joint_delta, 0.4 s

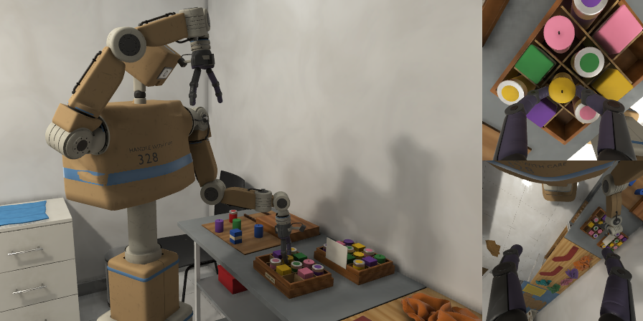R joints 161 -19 -125 52 58 104 -157, 239 57 709, 14 0 -99, 0 100 0, 126, tips 0 -74 146, 0 74 147. L joints 10 2 22 81 8 -82 72, 378 417 71, 14 3 -99, 21 -98 0, 37, tips 0 27 146, 0 -27 146. Torso joints 680. Base. Camera 947 -972 781, -48 85 -21, 87 50 1

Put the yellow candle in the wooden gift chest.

R499499500499499501499500 L501499502486499516499485t500479493i500533487 B500500500
